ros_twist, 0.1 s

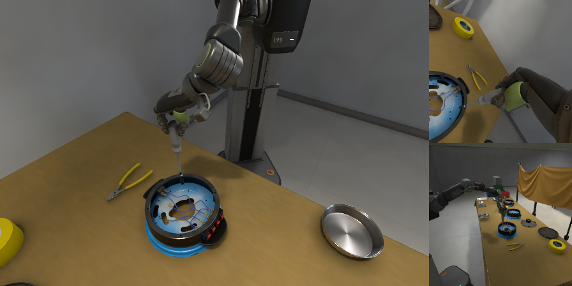R 482 -448 260, -14 3 -99, -50 -86 4, 18, tips 19 32 113, 25 65 113, 9 66 114, -12 41 61, -26 46 51. Camera 909 -435 579, -73 16 -66, 20 98 2

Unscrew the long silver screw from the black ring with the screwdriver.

twist: {linear: {x: 0.005, y: -0.004, z: -0.013}, angular: {x: -0.02, y: -0.01, z: 1.14}}
gripper: {position: 0.003}
thumb: {thumb_x: 0.000, thumb_y: 0.000, thumb_z: 0.000}
index: {index_x: 0.000, index_y: 0.000, index_z: 0.000}
middle: {middle_x: 0.000, middle_y: 0.000, middle_z: 0.000}
ring: {ring_x: 0.000, ring_y: 0.000, ring_z: 0.000}
little: {little_x: 0.000, little_y: 0.000, little_z: 0.000}
